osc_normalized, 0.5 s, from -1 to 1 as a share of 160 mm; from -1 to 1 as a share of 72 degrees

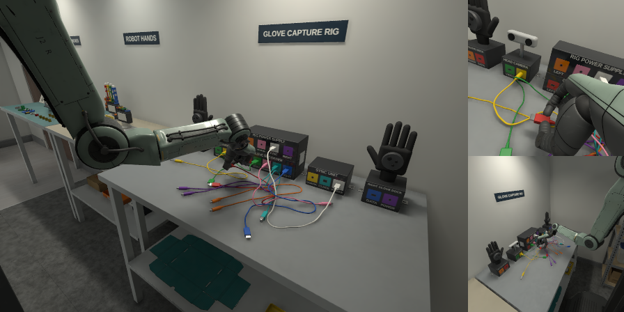R 601 -66 59, 2 39 -92, 100 1 2, 4, tips 22 37 130, 25 67 133, 8 54 76, -13 52 68. Base. Camera -71 -559 467, 74 53 -40, 59 -81 1

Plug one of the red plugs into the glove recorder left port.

[0.069, 0.039, 0.004, 0.002, -0.009, -0.364, 1.00, 0.000, 0.000, 0.000, 0.000, 0.000, 0.000, 0.000, 0.000, 0.000, 0.000, 0.000, 0.000, 0.000, 0.000, 0.000]
